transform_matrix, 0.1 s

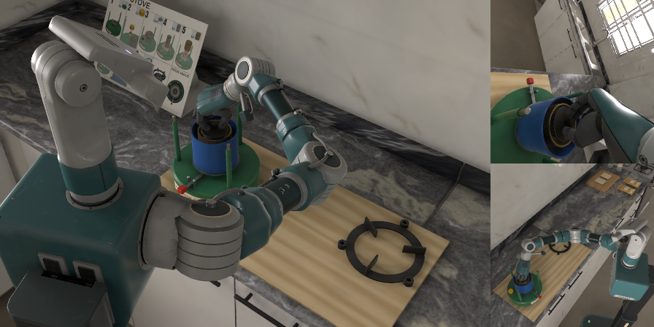R 643 19 209, 31 8 -95, -25 97 0, 20, tips 15 28 124, 21 63 125, 4 63 126, -13 57 121, -27 58 109. Base. Camera -463 -373 1150, 71 20 -68, 26 -96 0
matrix: -0.917 -0.253 0.307 0.643 -0.240 0.967 0.080 0.019 -0.317 0.000 -0.948 0.209; gripper: 0.020; thumb: 0.015 0.028 0.124; index: 0.021 0.063 0.125; middle: 0.004 0.063 0.126; ring: -0.013 0.057 0.121; little: -0.027 0.058 0.109
base: 0.000 0.000 0.000

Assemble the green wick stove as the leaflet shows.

matrix: -0.917 -0.253 0.308 0.643 -0.240 0.967 0.081 0.019 -0.318 0.001 -0.948 0.210; gripper: 0.023; thumb: 0.015 0.027 0.124; index: 0.021 0.066 0.125; middle: 0.004 0.066 0.126; ring: -0.013 0.064 0.121; little: -0.027 0.065 0.109
